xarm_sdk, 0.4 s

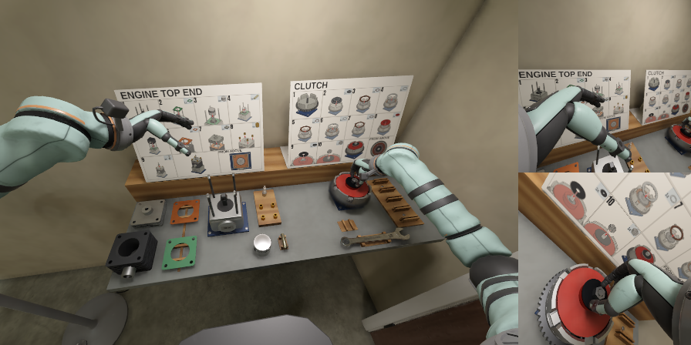R 524 -422 931, -1 -1 -100, 100 -6 -1, 17, tips 13 19 104, 13 60 105, 5 36 61. L 479 88 1195, 6 -78 -62, -100 -4 -5, 81, tips 13 10 103, 18 -89 104, 3 -89 105. Base. Camera 105 -13 1447, 69 -11 -71, -14 -99 1
right.set_servo_cartesian([523.5, -421.6, 931.4, -179.6, 0.4, 86.8])
right.set_gripper_position(176)
right.move_thumb(12.6, 18.7, 104.4)
right.move_index(12.7, 59.5, 105.2)
right.move_middle(5.4, 36.4, 61.5)
left.set_servo_cartesian([478.7, 87.6, 1195.2, -175.9, -51.3, -91.1])
left.set_gripper_position(850)
left.move_thumb(12.7, 10.3, 103.3)
left.move_index(17.8, -89.0, 104.3)
left.move_middle(3.4, -89.5, 105.3)
base.move(0.0, 0.0, 0.0)

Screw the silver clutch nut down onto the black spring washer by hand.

right.set_servo_cartesian([523.6, -423.4, 931.6, -179.7, -0.1, 136.4])
right.move_thumb(12.5, 18.3, 104.4)
right.move_middle(5.4, 36.3, 62.8)
left.set_servo_cartesian([478.9, 87.5, 1195.2, -176.0, -51.2, -91.0])
